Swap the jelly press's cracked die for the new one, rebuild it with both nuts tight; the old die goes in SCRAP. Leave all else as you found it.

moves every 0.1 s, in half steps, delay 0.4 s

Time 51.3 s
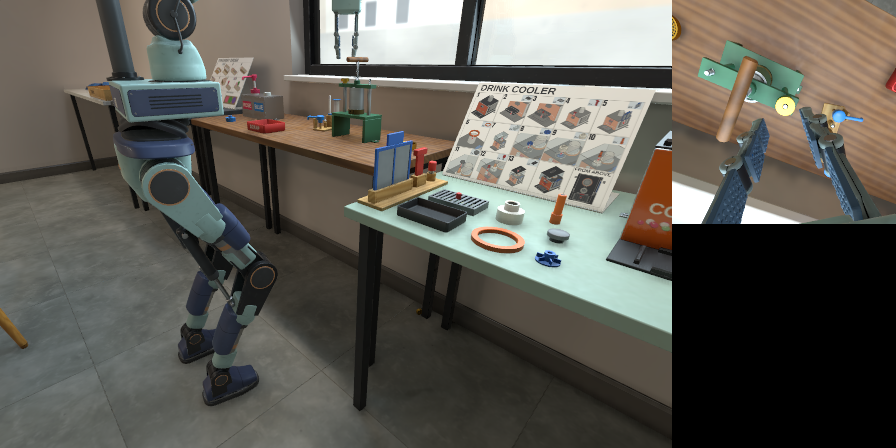C525 R509495591500600500402500520040e449410529

R498516501500536500500e453502558
R499516503500536500500e447512571
R501518502500534500500e450520572
R502512499499522498500e467516549
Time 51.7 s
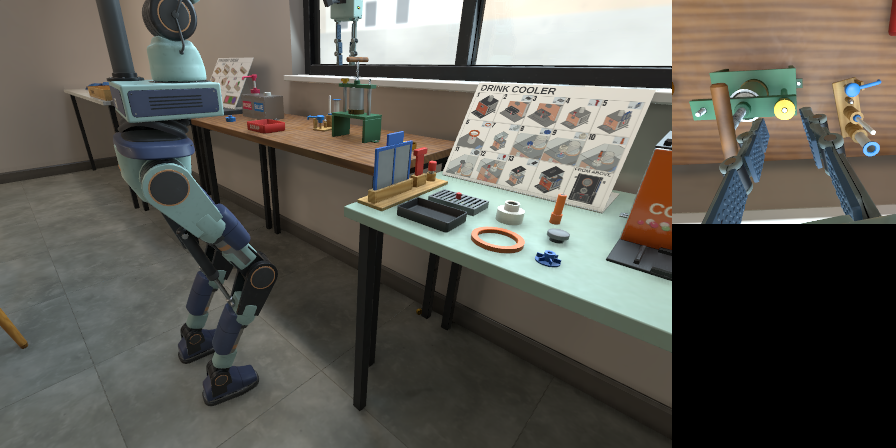C525 R509500590500600500419500559040e448411531

Re485506518
hold
R502500499500500500500
R500502500
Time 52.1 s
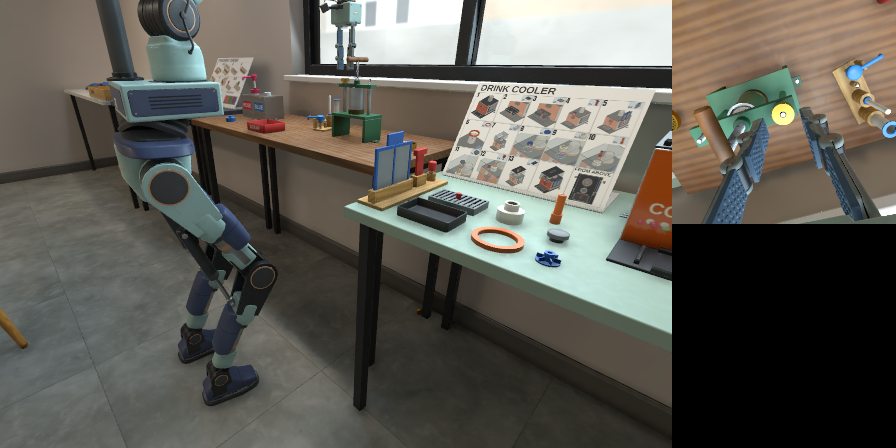C525 R509504591499600500438499578040e438413544

R500518500
R499534498
R502536499
R502528499
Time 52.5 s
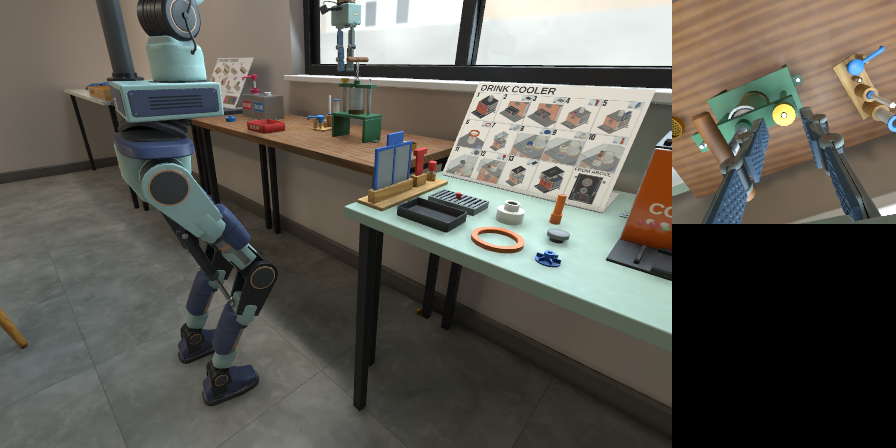C525 R509504591500600500441500581040e436414547

R500522500
R500520500
R500512500
hold
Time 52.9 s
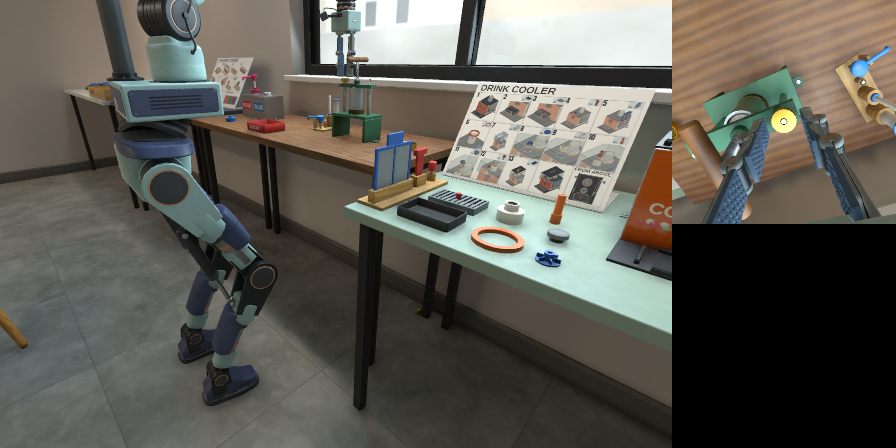C525 R509510591500600500441500581040e436415548

hold
R500498500500500500460
hold
R500500500
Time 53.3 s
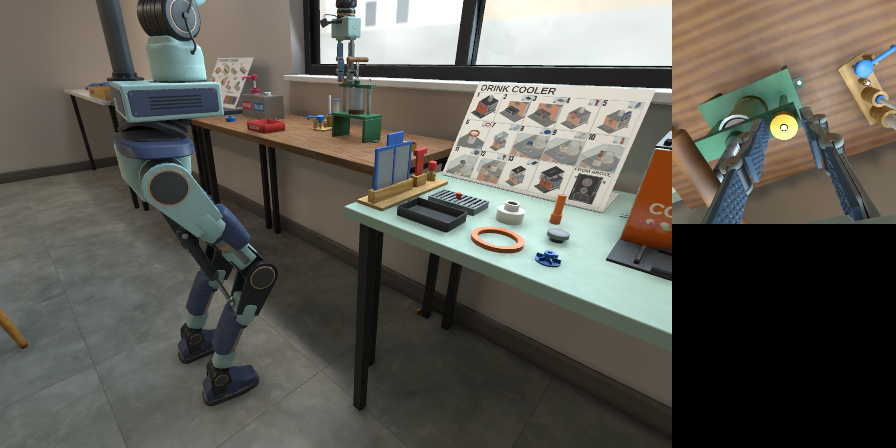C525 R509514591500600500441500581040e437416549

hold
hold
hold
R500500500500496500500
